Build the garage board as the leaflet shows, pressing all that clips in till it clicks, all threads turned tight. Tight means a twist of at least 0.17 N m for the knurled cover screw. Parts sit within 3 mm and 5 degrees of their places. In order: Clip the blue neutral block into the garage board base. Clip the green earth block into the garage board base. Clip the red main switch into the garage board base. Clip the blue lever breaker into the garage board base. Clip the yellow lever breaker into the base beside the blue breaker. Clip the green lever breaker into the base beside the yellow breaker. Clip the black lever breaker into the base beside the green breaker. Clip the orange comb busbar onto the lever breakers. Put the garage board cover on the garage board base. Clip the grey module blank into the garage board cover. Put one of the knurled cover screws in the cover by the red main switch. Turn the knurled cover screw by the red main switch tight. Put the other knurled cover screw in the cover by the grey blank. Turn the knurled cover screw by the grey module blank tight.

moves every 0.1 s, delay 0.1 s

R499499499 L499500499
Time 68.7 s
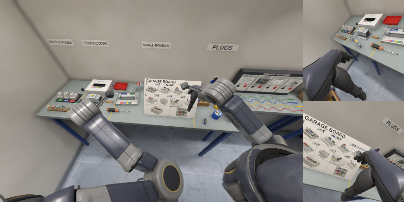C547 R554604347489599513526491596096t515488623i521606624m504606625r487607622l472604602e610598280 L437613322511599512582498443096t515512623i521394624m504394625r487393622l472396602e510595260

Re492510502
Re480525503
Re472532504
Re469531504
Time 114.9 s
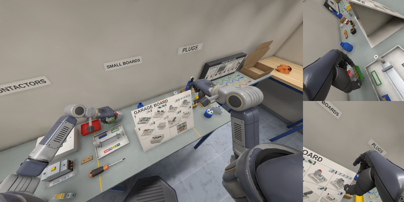C547 R556595350489592537472461588040t515509624i515584625m506544574r490541566l478540559e594620269 L434651342492599513415501447026t515482624i515426625m506455563r490457556l478459551e394609250

L500542497
L500533499
L500522499
L500511499
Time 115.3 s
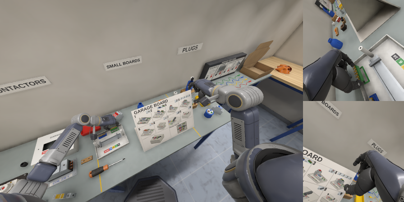C547 R556595350489592537472462588040t515509624i515584625m506544574r490541566l478540559e594620269 L433669340493599513413500450026t515482624i515426625m506455563r490457556l478459551e399615248

hold
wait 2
L500499499
hold
L500502500501500500500
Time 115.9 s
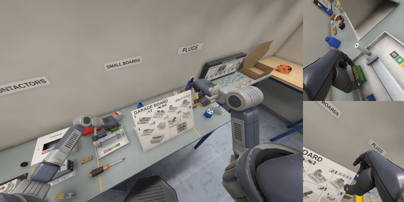C547 R556595350489592537472462588040t515509624i515584625m506544574r490541566l478540559e594620269 L433671340493599513413500450026t515482624i515426625m506455563r490457556l478459551e400616248

L500504501
L500504501501500500500
L501504500
L500504499
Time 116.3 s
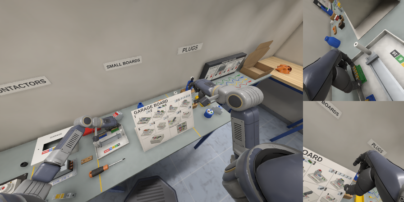C547 R556595350489592537472462588040t515509624i515584625m506544574r490541566l478540559e594620269 L433673341493599514413501450026t515482624i515426625m506455563r490457556l478459551e400616248

L500504499e499499501
L500503499e498499501
Le499500501
hold
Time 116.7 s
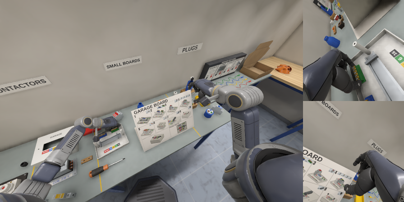C547 R556594350489592537472461588040t515509624i515584625m506544574r490541566l478540559e594619270 L433674341493599514413501450027t515482624i515426625m506455563r490457556l478459551e400616248

hold
Lt502473493i503525493m500500501r500500501
L500504498t504457484i506539484m500500502l501500501
L500507498t505452480i508544480m500500501
L500511498t505452479i508545479r499500500
L500514497t506452479i508546478m500500499r499500499l500500499
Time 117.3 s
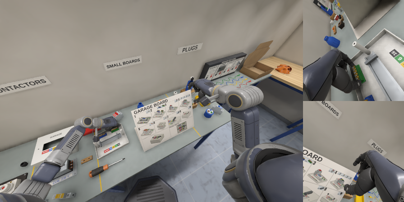C547 R556594350489592537472461588040t515509624i515584625m506544574r490541566l478540559e594619270 L433674341493599515413501450025t515481624i515427625m506455564r490457557l479459552e400616248

L500517497
L501519497
L501521498
L502521498
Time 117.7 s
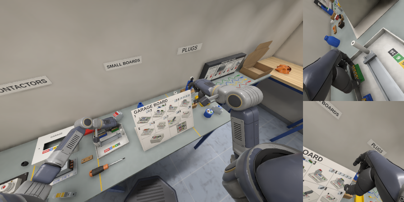C547 R556594350489592537472461588040t515509624i515584625m506544574r490541566l478540559e594620271 L432675342493598516414502450023t513478623i514424624m506455563r489458556l478459551e400617249

L502520499
L502514500
L502507501
L502502502
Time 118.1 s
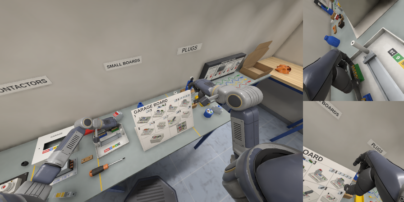C547 R556594350489592537472461588040t515509624i515584625m506544574r490541566l478540559e594620271 L432674342492598516414501449023t513477623i514423624m506455563r489458556l478459551e400617249

L502497502
L502496500
L501495499
Li508551478m500500499r500499499
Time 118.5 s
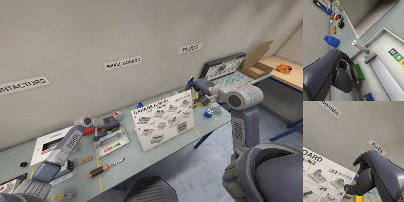C547 R556594350489592537472462588040t515509624i515584625m506544574r490541566l478540559e595619269 L433674341493599514413501450023t515477623i515423624m506455563r489458556l478459551e400616248

L500497498
hold
hold
L500502499t504466487i506541486
